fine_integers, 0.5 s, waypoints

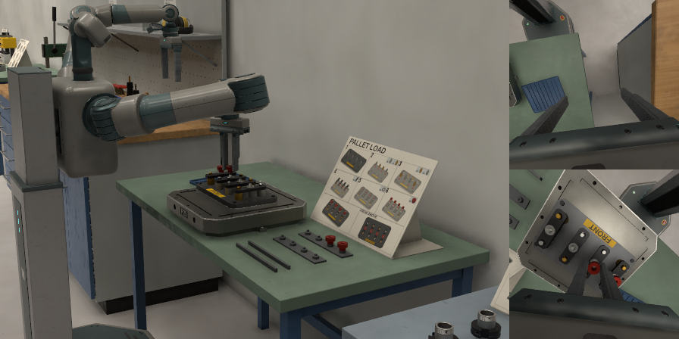R 473 -208 163, 0 0 -100, -50 86 0, 29. L 540 469 393, 0 0 -100, 0 100 0, 128. Base. Camera -513 -2217 703, 46 86 -24, 88 -47 0
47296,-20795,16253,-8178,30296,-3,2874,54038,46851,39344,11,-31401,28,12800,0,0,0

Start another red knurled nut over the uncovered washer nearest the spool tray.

47297,-20848,15451,-2102,31333,-4,0,54036,46839,39350,11,-31399,34,12800,1,0,1
